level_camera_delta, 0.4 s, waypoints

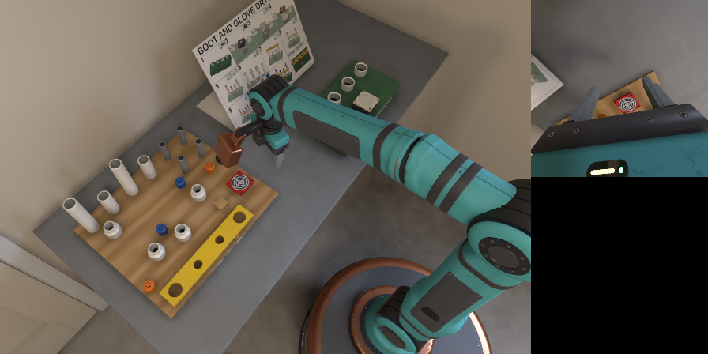R 13 887 591, -1 100 -1, 55 0 -84, 78. Base. Camera 989, 0 87 50, 100 0 0

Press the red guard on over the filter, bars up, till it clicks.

R417535444501462499500 B500500500
